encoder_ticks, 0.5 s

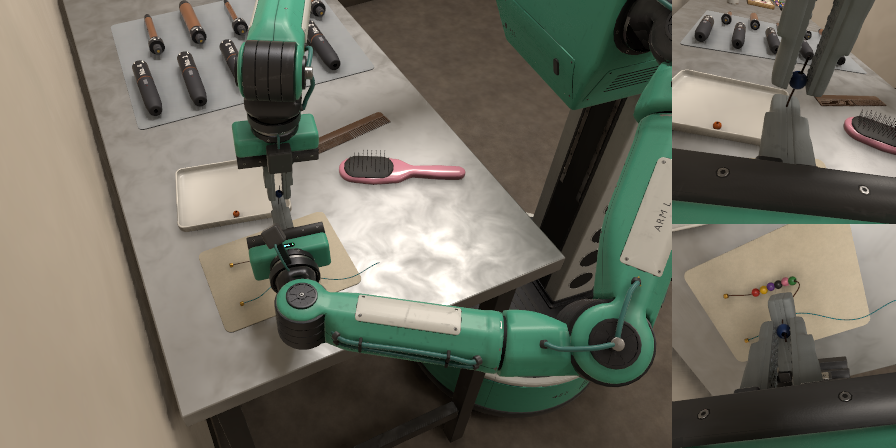R joints 89 -3 -86 67 -96 93 -14, 628 133 155, 6 -1 -100, -99 10 -6, 11. L joints 46 39 -51 79 143 -67 94, 630 127 115, -9 -99 -6, -100 9 4, 0. Torso joints 639. Base. Camera 716 741 789, -18 -62 -76, -95 31 -3
3064,2012,1067,2815,960,3102,1892,11,2574,2494,1468,2947,3674,1282,3119,0,639,0,0,2048

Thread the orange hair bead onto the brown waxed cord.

3065,2012,1068,2814,961,3103,1891,24,2574,2494,1468,2947,3674,1282,3119,0,639,0,0,2048
